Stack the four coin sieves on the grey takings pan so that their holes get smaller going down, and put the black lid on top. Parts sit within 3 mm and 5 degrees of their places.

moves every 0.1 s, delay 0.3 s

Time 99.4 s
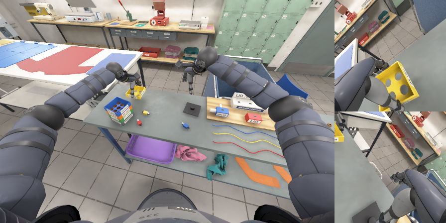C548 R529592381500600500480500598096t515488623i521606624m504606625r487607622l472604602e595563309 L450613396500600500475500403093t516508624i521401625m504399625r487400621l472405607e403570304

R513519486500488500500t500511501i500487501m500488500r500488500 L493461481500504501500
R513521486500486501500t500512500i500489500m500488500r500489500l501491504 L492456475499505501500
R513522486500484501500t500512500i500489500m500488500r500488500l501490503 L489459467499507501500
R512522487500484500500t500512500i500489500m500488500r500488500l500489502 L486469459499507501500
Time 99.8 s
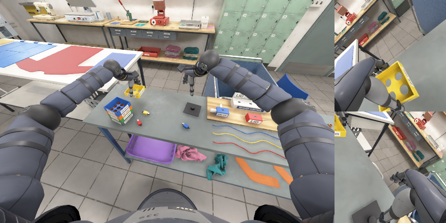C548 R532596379501600501472500596085t515496625i521596626m504598625r488598622l472598606e601566305 L449606393500600500472500404093t516508624i521401625m504399625r487400621l472405607e399566301

R511524488500484500500t500511500i500490500m500489500r500489500l500494501 L482482452499507501500e466491470
R510525488500485500500t500505500i500499500m500499500r500495500l500495500 L481494448499507500500e465495464
R508523491500490500500t500501500i500498500m500497500r500498500l500498500 L482503449499506500500e468497462
R504519495500495500500t500501500i500497500r500498500l500496500 L484507455498505500500t498481503i500515502r501504501
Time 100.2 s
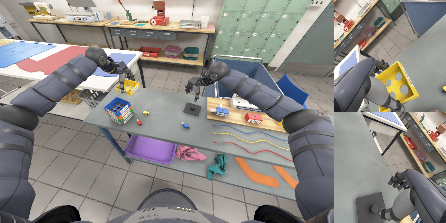C548 R537606373500600501450499587056t515511624i521582626m504583625r488583622l472585609e609571298 L444590378499600500463499407093t516508624i521401625m504399625r487400621l472405607e386561291

R502511498499498500500t500509499i500493499m500495499 L489511468498503500500
R501503500t500503500i500498500m500499500 L493513481
R500500501500500500500t500499500i500501500 L497509492
Rt500497500 L499503498
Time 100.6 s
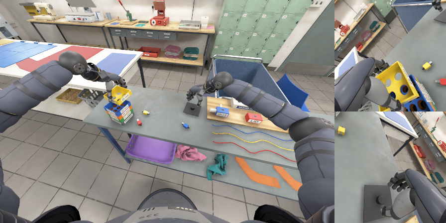C548 R540615370500600501439500580048t515515624i521578626m504579625r488578622l472581609e611573295 L436591358498600499456498410093t515508624i521401625m504400625r488400622l472405607e375561277

R500500500
Lt501481504i499515502
Rm500499500
L501500499
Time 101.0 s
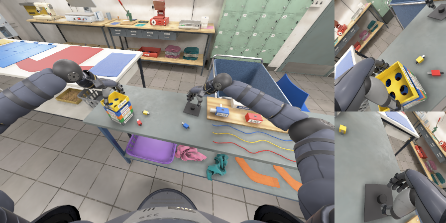C548 R540615370500600500439500579046t515517624i521577625m504578625r488578622l472580609e611573295 L435594354498600498455498411093t514508624i521401625m504400625r488400622l472405607e374561274

L501501499501499501500
L500502499
L500503499
L500503500
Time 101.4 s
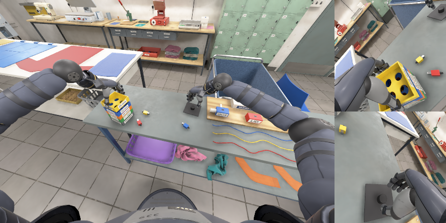C548 R540615370500600500439500579045t515517624i521577625m504577625r488578622l472580609e611573295 L436594354498600499456498410094t515509624i521401625m504400625r488400622l472405607e374561274

L500503500
L500504500
L500504500
L500502500
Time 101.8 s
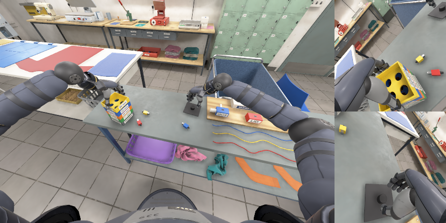C548 R540615370500600500439500579045t515517624i521577625m504577625r488578622l472580609e611573295 L435596354497600499456498410094t515509624i521401625m504400625r488400622l472405607e374561274

Lr500503500
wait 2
Lt500490502i500507501m500502500r500501500
L500501500t500499500i501500500m501500500r500500501
Lt500501499i500498500m500498500r500498500l500498500
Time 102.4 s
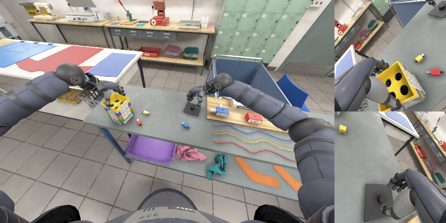C548 R540615370500600500439500579045t515517624i521577625m504577625r488578622l472580609e611573295 L435597354497600499456498410094t515509624i521401625m504400625r488400622l472405607e374562274

Lt500502499i500497500m500497500r500497500l501500500
Lt500504499i499500501m500496500r500496500l500497498
Lt500507497i500492497m500492498r500492498l500493496
Li500491496m500492497r500492497l499485492
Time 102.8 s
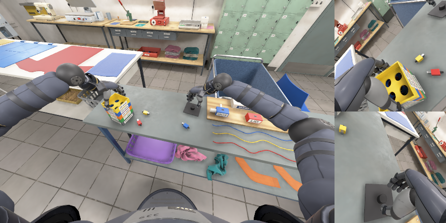C548 R540615370500600500439500579045t515517624i521577625m504577625r488578622l472580609e611573295 L435597354497600499456498410096t515511623i521398625m504398625r488398622l472404607e374562274

hold
Ll500493496
Ll500496497
hold
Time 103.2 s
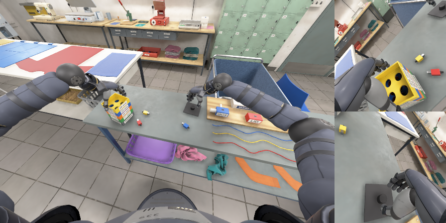C548 R540615370500600500439500579045t515517624i521577625m504577625r488578622l472580609e611573295 L435597354497600499456498410096t515517620i521390622m504389623r487389619l472394601e373562274

Ll499499499
hold
hold
R501509500 L500489500
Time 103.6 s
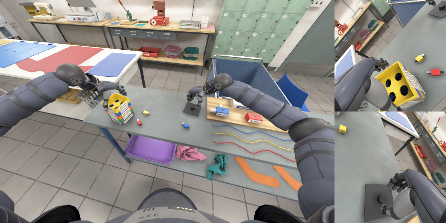C548 R540615370500600500439500579045t515517624i521577625m504577625r488578622l472580609e611573295 L435597354497600499456498410096t515518620i521389621m504389622r487388619l472391599e373562274

R501518499t500504500i500496500m500496500r500496500l500497500 L499479499500499500500
R501521499t500503500i500498500m500499500l500496500 L490475491500494500500
R500517500t500506500i500497500m500499500r500494500l500494500 L481477482500489500500
R500510499t500506500i500493500m500493500r500494500l500495500 L473483476500485500500
Rt500511500i500488500m500488500r500488500l500489500 L470491473500482500500
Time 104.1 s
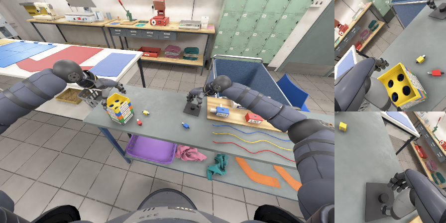C548 R540620370500600500439500579041t515518624i521575625m504575625r488576622l472578609e611576294 L435591354497600499458498409096t515518620i521389621m504389622r487388619l472391599e373560273

R500500500t500510500i500488500m500488500r500489500l500489500 L471496474500482499500
Rt500508500i500494500m500494500r500494500l500495500 L473497475500482499500
Rt500499500i500499500m500499500r500496500l500495500 L473497476500482500500
R500501500t500504498i500497499m500499499 L474497477500482500500
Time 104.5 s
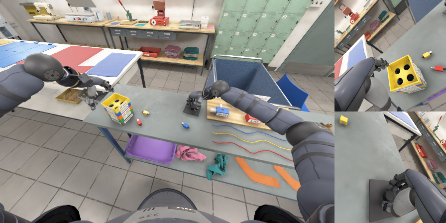C548 R540623370500600500439500579023t515528624i521566626m504566626r488565622l472568610e611577294 L424585344498600499480499402096t515518620i521389621m504389622r487388619l472391599e367556260

Rt500507498 L474497478500482500500
Rt500508498i500495499m500497499r500498500l501498500 L474497477500482500500
R500495500r500498500l501498500 L475497477500482500500
R500487500 L475497477500482500500
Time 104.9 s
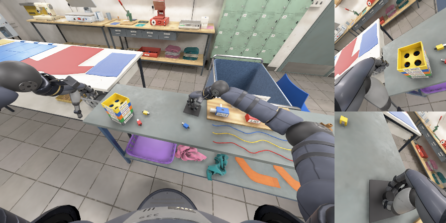C548 R540624370500600500439500579020t515528624i521563626m504564626r488559622l472561610e611577294 L412584333499600499507499400096t515518620i521389621m504389622r487388619l472391599e364552246

R500475500 L474498477500482500500
R500469500 L473498476500482500500
R500478500 L472497475500482500500
L472496475500482500500
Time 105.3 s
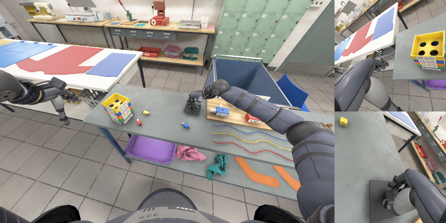C548 R540620370500600500439500579019t515529624i521563626m504564626r488557622l473559610e611575294 L401583323500600500534500406096t515518620i521389621m504389622r487388619l472391599e363548233

L471497474499482500500
L470497474500483500500e506495469
L474497477500488500500
L480498482500493500500
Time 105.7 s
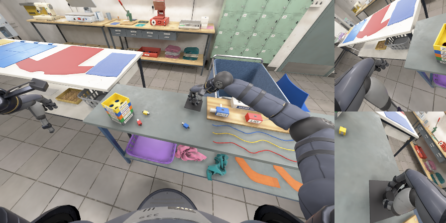C548 R540613370500600500439500579019t515529624i521563626m504564626r488557622l473559610e612573295 L391582314500600500555500417096t515518620i521389621m504389622r487388619l472391599e364544223

L489499490
hold
hold
Rt502507499
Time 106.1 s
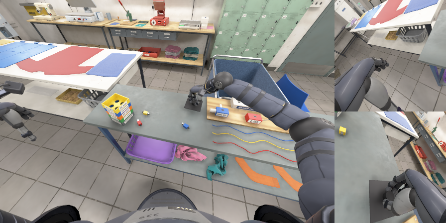C548 R540613370500600500439500579019t515529624i521563626m504564626r488557622l473559610e612573295 L380581304500600500570500428096t515518620i521389621m504389622r487388619l472391599e367543211

R498499499
R489495498
R478490496
R465485495500501500500
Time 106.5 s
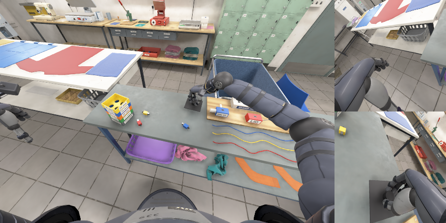C548 R540613370500600500439500579019t515529624i521563626m504564626r488557622l473559610e611573295 L379581303500600500570500429096t515518620i521389621m504389622r487388619l471391599e367542210

R455483493
R450481492500501500500
R449480492500502500500
R450479493e465496521
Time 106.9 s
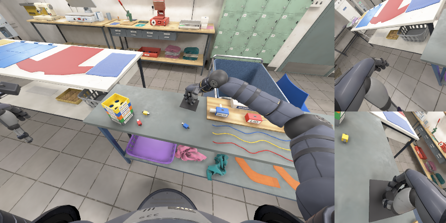C548 R529609368500600500440500580019t516529625i521563626m504564626r488557622l473559610e604572301 L379581303500600500570500429096t515518620i521389621m504389622r487388619l471391599e367542210

R450480493501502500500
R450480493
R450480492500502500500
R450480492500502501500t500507498i499495498
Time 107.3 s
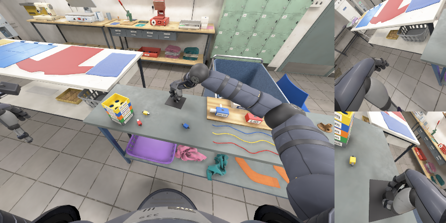C548 R507600365500600500442500581019t516529625i521563626m504564626r488557622l473559610e589569310 L379581303500600500570500429096t515518620i521389621m504389622r487388619l471391599e367542210

R450481492501502501500
R450483492501502500500
R449485492500502500500
R448486492e450489503
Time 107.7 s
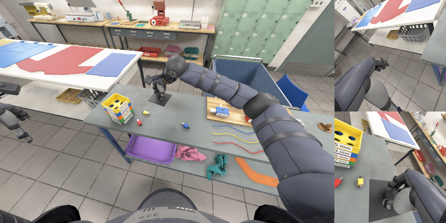C548 R485592362499600501444499583019t516529624i521563626m504564626r488557622l473559610e571563317 L379581303500600500570500429096t515518620i521389621m504389622r487388619l471391599e367542210

R447489491501502500500e450484500
R447494491e454474497
R447497492501501501500e455466493 Le500497498
R451500492500501501500e455468490
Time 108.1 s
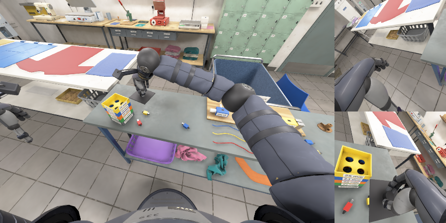C548 R463585358500600501446499584019t516529624i521563625m504564626r488557622l473559610e550557318 L379581303500600500570500429096t515518620i521389621m504389622r487388619l471391599e367543210

R457504493500502501500e459478487
R470508496
R483511498
R494507500
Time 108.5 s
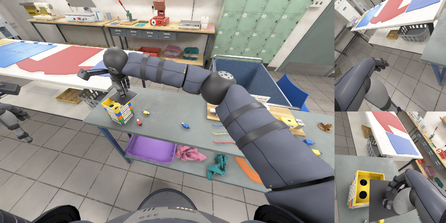C548 R441585354500600501448499586019t516529624i521563625m504564626r488557622l473559610e531545314 L379581303500600500570500429096t515518620i521389621m504389622r487388619l472391599e367542210

hold
R501500500
hold
Rt499507498
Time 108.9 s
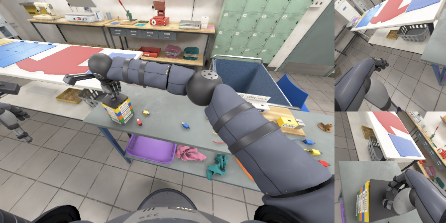C548 R434588353499600501449498586019t516529624i521563625m504564626r488557622l473559610e526545312 L379581303500600500570500429096t515518620i521389621m504389622r487388619l472391599e368542210

R499501500500498498500
R499503500499496496500
R499503500
R499502500
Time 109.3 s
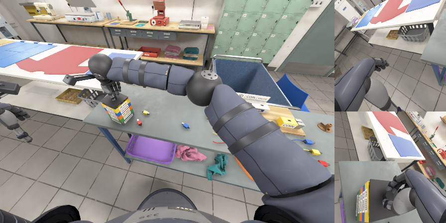C548 R434588354499600502449498586019t515529624i521563625m504564626r488557622l473559610e526545312 L379581303500600500570500429096t515518620i521389621m504389622r487388619l472391599e368542210

R500502500
R500503500
R501504500
R500504500
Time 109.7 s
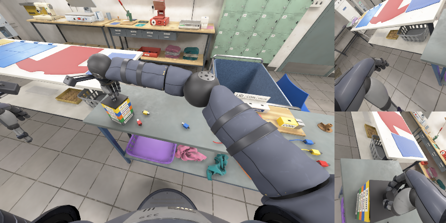C548 R434590354502600501446501584019t514529624i521563625m504564626r488557622l473559610e524546311 L379581303500600500570500429096t515518620i521389621m504389622r487388619l471391599e368542210

hold
hold
hold
R500501500500501500500
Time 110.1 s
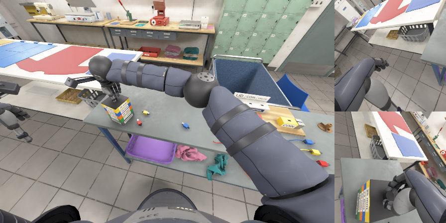C548 R433591354502600501446501584019t514529624i521562625m504564626r488557622l473559610e524546311 L379581303500600500570500429096t515518620i521389621m504389622r487388619l471391599e367542210

R501501500500502500500t501506499i500497499
R500501501500502499500t500502500i500499500m500499500
Rt500499500i500501500m500501500r500501500l500501500
Rt500498500i500502500m500502500r500503500l500503500
Rt500497500i500504500m500504500r500504500l500504500
